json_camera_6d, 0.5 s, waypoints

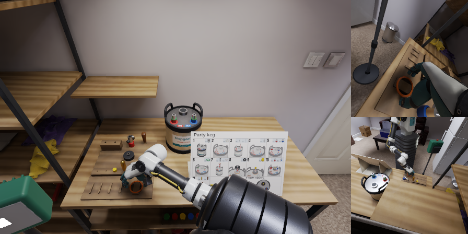R -183 311 790, 0 79 62, -100 -2 2, 72, tips 15 3 125, 24 90 125, 7 90 125, -10 40 66, -21 39 60. Base. Head -56 38. Camera 772, 0 -79 -62
{"arm": {"position": [-0.183, 0.311, 0.790], "rotation": [-0.024, 0.617, -0.787, -1.000, -0.016, 0.018], "gripper": 0.072, "thumb": [0.015, 0.003, 0.125], "index": [0.024, 0.090, 0.125], "middle": [0.007, 0.090, 0.125], "ring": [-0.010, 0.040, 0.066], "little": [-0.021, 0.039, 0.060]}, "base": [0.000, 0.000, 0.000], "head": [-0.979, 0.663]}

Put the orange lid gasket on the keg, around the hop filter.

{"arm": {"position": [-0.182, 0.321, 0.797], "rotation": [-0.024, 0.617, -0.787, -1.000, -0.016, 0.019], "gripper": 0.041, "thumb": [0.015, 0.017, 0.125], "index": [0.024, 0.079, 0.125], "middle": [0.007, 0.080, 0.125], "ring": [-0.010, 0.040, 0.066], "little": [-0.021, 0.039, 0.060]}, "base": [0.000, 0.000, 0.000], "head": [-0.978, 0.663]}
